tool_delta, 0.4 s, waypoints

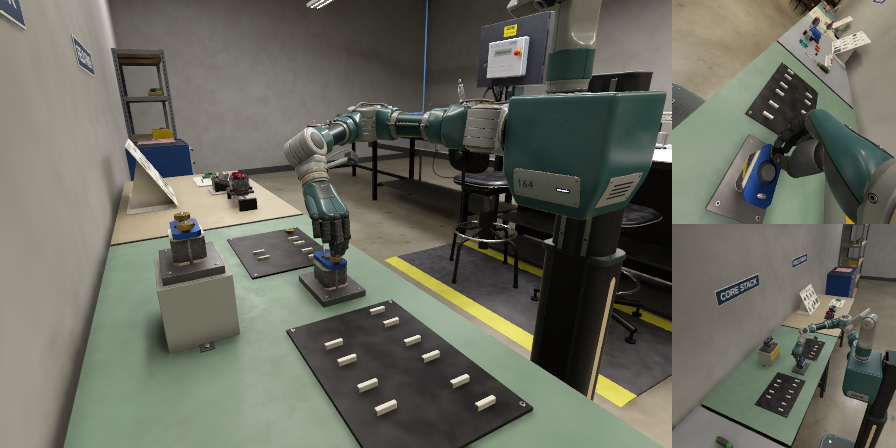R -10 289 734, 0 100 1, 42 1 -91, 6, tips 15 36 125, 24 58 126, 6 58 125, -10 40 66, -21 39 59. Base. Camera 390, -1 31 95, 100 3 0

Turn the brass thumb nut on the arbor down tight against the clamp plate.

R499502500500500391501t500499500i500500500m500500500r500500499l500500500 B500499500
